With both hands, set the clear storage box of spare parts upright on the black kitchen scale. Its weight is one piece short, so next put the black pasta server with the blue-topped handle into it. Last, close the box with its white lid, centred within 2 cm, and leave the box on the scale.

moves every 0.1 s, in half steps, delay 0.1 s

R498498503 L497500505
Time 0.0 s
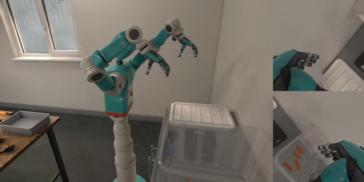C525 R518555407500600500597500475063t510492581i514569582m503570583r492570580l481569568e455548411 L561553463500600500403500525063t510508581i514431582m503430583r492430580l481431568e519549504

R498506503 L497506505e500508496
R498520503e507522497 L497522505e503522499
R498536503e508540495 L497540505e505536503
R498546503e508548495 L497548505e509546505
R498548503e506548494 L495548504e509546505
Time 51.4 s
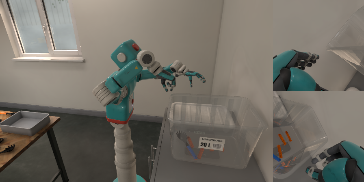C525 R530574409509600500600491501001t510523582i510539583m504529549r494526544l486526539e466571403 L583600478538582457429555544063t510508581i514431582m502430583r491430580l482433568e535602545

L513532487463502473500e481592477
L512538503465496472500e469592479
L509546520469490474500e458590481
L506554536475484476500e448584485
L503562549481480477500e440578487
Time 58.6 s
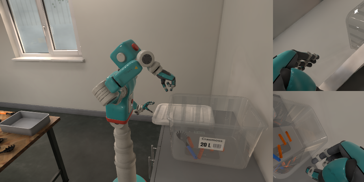C525 R530574410509600500600491501001t510523582i510539583m504529549r494526544l486526539e466571403 L523672541580511441490599504063t510508581i514431582m502430583r492431580l482433568e471644550

L543506491497502498500t500496501i500503500m500504500r500503500l500501501
L540502492t500489502i500503501m500501500
L537500492t500497500i500501500m500503500r500502500l500501500
L529500494t500494501i500503501
L519500495t500486500i500509501m500505500r500501500
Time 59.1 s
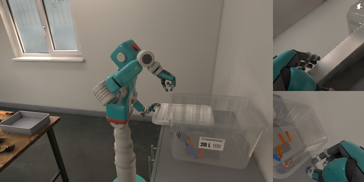C525 R530574410509600500600491501001t510523582i510539583m504529549r494526544l486526539e466571403 L534673539579507439492600501056t510500583i514434583m503434583r492434580l482434569e484648547

L508500498t500499500i500498500m500501500
Lt500506499l501501501
Li500493498m500498500
Lt500501499i500499499m500505500r500505500l500508503
Lt500498499i500500499m500505500l500503501
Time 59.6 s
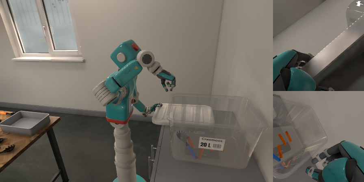C525 R530574410509600500600491501001t510523582i510539583m504529549r494526544l486526539e466571403 L537674538579507439492600501054t510500583i514437584m503436583r492435580l482435570e486648547

Lt500497500i500500499r500505500l500503501
Lt500496500i500498498m500505500r500505500l500507501
Lt500495500m500505500r500505500l500508501
Lm500505500r500505500
Lt500496500i500501499m500505500r500505500l500504500
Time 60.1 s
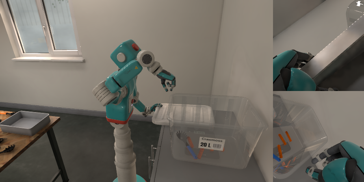C525 R530574410509600500600491501001t510523582i510539583m504529549r494526544l486526539e466571403 L537674538579507439492600501045t510496582i514439584m503443583r492442580l482445572e486648547

Lt500496500i500505500m500505500r500505500l500504500
Lt500496500i500506500m500505500r500505500l500504500
Lt500496500i500506500m500505500r500505500l500504500
Lt500496500i500505500m500505500r500505500l500504500
Lt500496500i500505500m500505500r500505500l500505500
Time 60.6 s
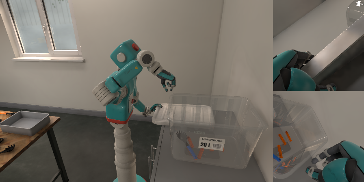C525 R530574410509600500600491501001t510523582i510539583m504529549r494526544l486526539e466571403 L537674538579507439492600501033t510490582i514444583m503451583r492450580l482452572e486648547

Lt500496500i500505500m500505500r500505500l500505500
Lt500496500i500505500m500501500r500505500l500505500
Lt500495500i500505500r500501500l500501500
L499500502t500495500i500505500m500500499
Lt500495500i500505500
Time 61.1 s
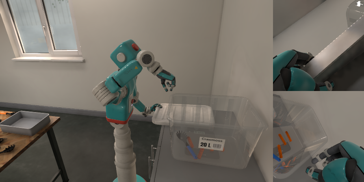C525 R529574410509600500600491501001t510523582i510539583m504529549r494526544l486526539e466571403 L537673538579507439492600501022t510484582i514451583m503454583r492455581l481456573e486648547

Lt500495500i500505500
Lt500495500i501500500
Lt499495500
Lt499495500i500499500
Lt500495500
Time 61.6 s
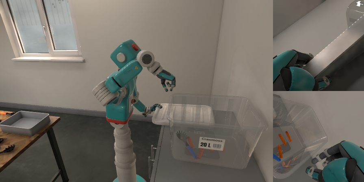C525 R530574410509600500600491501001t510523582i510539583m504529549r494526544l486526539e466571403 L537673538579507439492600501014t510477582i514453583m503453583r492454581l482456572e486648547

Lt501493497i499504499m500502499r500502499l500502500
Lt503481490i499512497m500506498r500504499
Lt505471480i499519493m500510496r501506498l500504499
Lt504474481i500520492m500511496r501507498l501505499
Lt503482488m501511496l501506499
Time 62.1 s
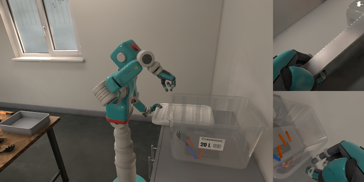C525 R530574410509600500600491501001t510523582i510539583m504529549r494526544l486526539e466571403 L537673538579506439493600501000t511465577i512455582m502454582r492455580l481456572e487648547

Lt502485491l501505499
hold
Lt502485491l500505499
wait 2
L499496502502500501500
L499486502504500498500t502486492r500507498l501505499
L499474502504498493500
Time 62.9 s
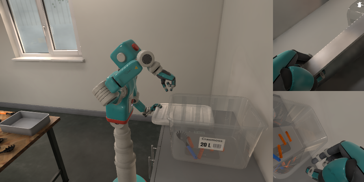C525 R530574410509600500600491501001t510523582i510539583m504529549r494526544l486526539e466571403 L537673538579505439495600500000t511465577i513456582m503456582r492456580l481457572e487648546

L499464502505498489500
L499456502505498484500
L499452502504498481500t502483490m500508497r500505498l501504499
L497448501501498479500
L497444501499500478500t502481489i500516493r500503499
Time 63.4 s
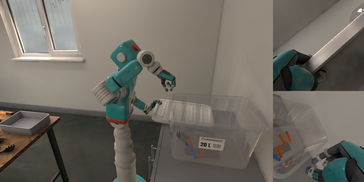C525 R530574410509600500600491501001t510523582i510539583m504529549r494526544l486526539e466571403 L537663538580497440507600504000t511467579i513459582m503460581r492460579l482461571e479646549

L499442502497502477500
L499440502497502477500t501479487i500515493m500504498r500501501
L499434502497502482500t499477485i497512494m500502499l500501500
L499428502498502485500e481494505
L497426501497500489500t500476484i502513494m500501499r500502500e478492505
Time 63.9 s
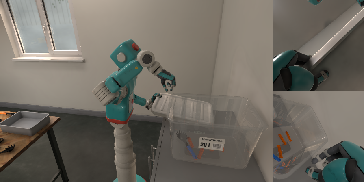C525 R530574410509600500600491501001t510523582i510539583m504529549r494526544l486526539e466571403 L537647538578483440524597504000t512470581i511461581m503463580r492463579l482462571e474644552

L498428499
L498442499
L497460501
L497480501
Lt499477485r501500500
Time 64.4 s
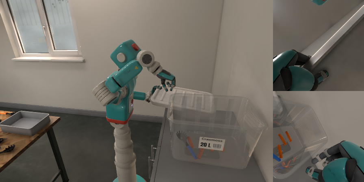C525 R530574410509600500600491501001t510523582i510539583m504529549r494526544l486526539e466571403 L537631538577480440528596503000t512469580i512461581m503462580r492464579l482462571e469641555

hold
hold
R497496501 L497496501
R497486501e497480505 L499486502e505490499
R496472502e492462505 L499472502e506476501
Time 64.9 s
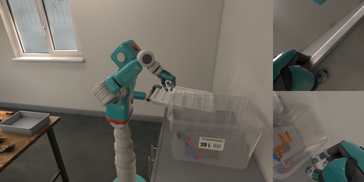C525 R530574410509600500600491501001t510523582i510539583m504529549r494526544l486526539e466571403 L537631538577480440528596503000t512470580i512461581m503462580r493464579l482462571e469640555

R496460502e491450506 L497460501e504464500
R496452502e495444509 L497450501498500496500t498476484m500501500r500501500e503460502
R497444501e498440511 L497444501e502458504
R497450501e499446509 L497450501496500495500e502458501
R497456501e498452503 L497456501e503460499
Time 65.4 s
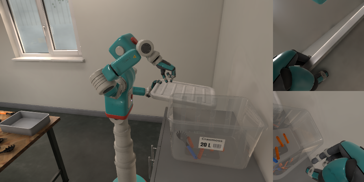C525 R529563410509600500600491501001t510523582i510539583m504529549r494526544l486526539e464558406 L537620538577479440528596503000t511469580i511461581m503462581r493464579l482462571e468631556

R497458501e498452503 L498456499i502514494r499500500e503460499
R498458499e498452503 L498456499e503460499
R497458501e498452503 L497456501e503460499
R497456501e500452504 L499454502e503460499
R497456501e500452504 L499456502i502515493r500499500e503460499
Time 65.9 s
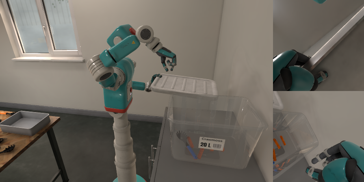C525 R529551410509600500600491501001t510523582i510539583m504529549r494526544l486526539e463546407 L537608538577478440529596502000t511469580i511461581m503462581r492464580l481462571e468619557

R497458501e501454503 L497456501e503460499
R497458501e501454503 L497456501i501514494e501460498
R497458501e500452504 L498456499i499510496r500501500e503460499
R497460501e499454502 L498460499i497508497l500503499e504462498
R497470501e498460499 L497470501t496475483i496506498e507462497
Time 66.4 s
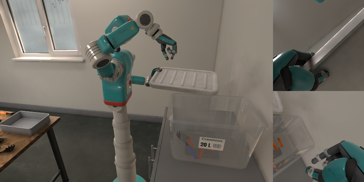C525 R529540410509600500600491501001t510523582i510539583m504529549r494526544l486526539e463533407 L537597538577478440529596502000t513470581i518461581m503462581r492462580l482460572e468608557

R499484502e498474499 L499484502i498510496r501500500l501503499e505476496
Li499513494r500499500l502502500e504494498
hold
L497496501i499513495r500501499l503502500
hold
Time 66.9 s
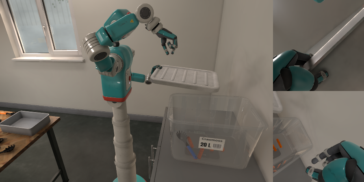C525 R530536410509600500600491501001t510523582i510539583m504529549r494526544l486526539e462528407 L538593538577478440529596502000t512470580i515460581m503462581r492462580l481461571e469603557

hold
Lm500501500r500502499
Le506486518
Le512470538
Le517462545
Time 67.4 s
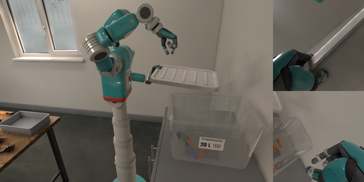C525 R530536410509600500600491501001t510523582i510539583m504529549r494526544l486526539e462528407 L537593538577478440529596502000t512470580i515460581m503462581r492464579l482461572e469601559

Le522462544
Le527460540
Le532460536
Le536460533
Le541460529
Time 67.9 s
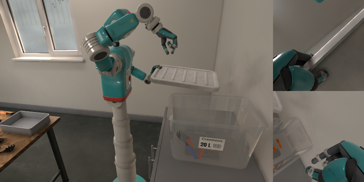C525 R530536410509600500600491501001t510523582i510539583m504529549r494526544l486526539e462528407 L538593538577478440529596502000t512470580i515460581m503462581r492464579l482461572e476591570

L497496498e552454529
Le568440534
Li498512495r501502499l503502499e557456518
Le549468508
hold
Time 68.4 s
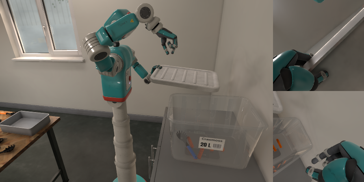C525 R530536410509600500600491501001t510523582i510539583m504529549r494526544l486526539e462528407 L538593538577478440529596502000t512470581i515460581m503462581r492464579l482461571e487581575

L495498492496498495500i500514495l502501499
L495498485494496491500
L494498475493492489500
L494498464491490488500i497510496m499500500l501500500
L494498445492492490500
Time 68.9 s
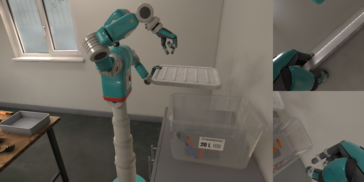C525 R530536410509600500600491501001t510523582i510539583m504529549r494526544l486526539e462528407 L537593535578474443532595501000t511470581i517460582m503462581r493463579l484460571e489582575

L492498428494494491500
L491498415i499513495m501503498l500502500e499546471
L490498408
L491498403
L491498403
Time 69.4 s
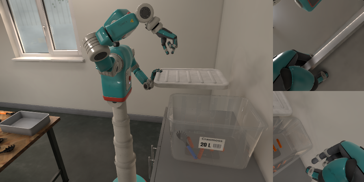C525 R530536410509600500600491501001t510523582i510539583m504529549r494526544l486526539e462528407 L536593516580468449536593499000t511470581i515460582m503462581r493464579l482460571e487594568

L491496403
L491498403
L491498403
L491498403i498512495r500503499l502503499
L491498403
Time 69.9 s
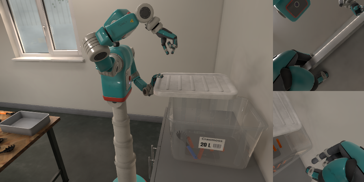C525 R530536410509600500600491501001t510523582i510539583m504529549r494526544l486526539e462528407 L534593491580468449536593499000t511470581i516460582m503462580r493464579l482460571e487607552

L490498405
L489500409
L488502416t499475483r500503498l502501500e517512429
L486504426e519504437
L485506440
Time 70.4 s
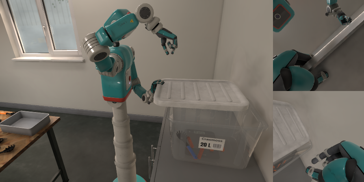C525 R530536409509600500600491501001t510523582i510539583m504529549r494526544l486526539e462528407 L531594466580468448536593499000t511470581i515460582m503462580r492464579l483461571e489614532

L487504459
L491502476
hold
L497498501
hold
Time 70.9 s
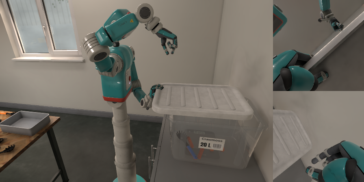C525 R530536409509600500600491501001t510523582i510539583m504529549r494526544l486526539e462528407 L529595455580468448536593499000t511470581i515460582m503462580r492464578l483460571e490614522

hold
hold
Lm500503498l500501500
hold
L499496506
hold
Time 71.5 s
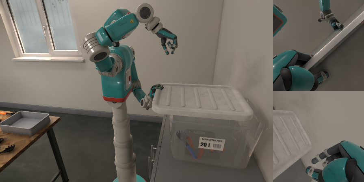C525 R530536409509600500600491501001t510523582i510539583m504529549r494526544l486526539e462528407 L529595455580469448536593499000t511470581i515460582m503463580r492464578l482460571e490614522

hold
Ll502502500
hold
hold
L500500504
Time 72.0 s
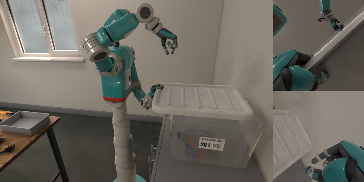C525 R530536409509600500600491501001t510523582i510539583m504529549r494526544l486526539e462528407 L529595456580469448536593499000t511470581i515460582m503463580r492464578l482460571e490614523

L500506504498502496500
L502512504
L504520505496502495500
L504524505494504494500
L501524505
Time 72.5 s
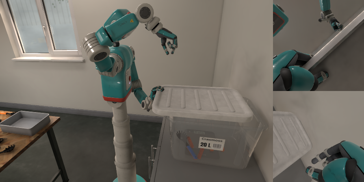C525 R530536409509600500600491501001t510523582i510539583m504529549r494526544l486526539e462528407 L530599456578467447537593497000t511470581i515460582m503463580r492464578l482460571e491614522

L500520504494502494500
L500518504492500493500
L500516504492500493500
L498514503494500494500
L498510503
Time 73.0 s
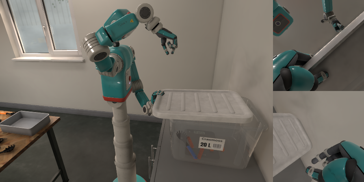C525 R530536409509600500600491501001t510523582i510539583m504529549r494526544l486526539e462528407 L530605456577463448540591493000t511470581i515460582m503463580r492464578l482460571e493613518

L498506503497500498500t500477486i499511496r501503498
Lt498489495i499505499m500501500r500502499l501501500
L498498503t500501500i500499500m500499500r500499500l500499500
Lt500503500i500497500m500497500r499497500l500497500
Lt500504500i501496500m500495500r500495500l499495500
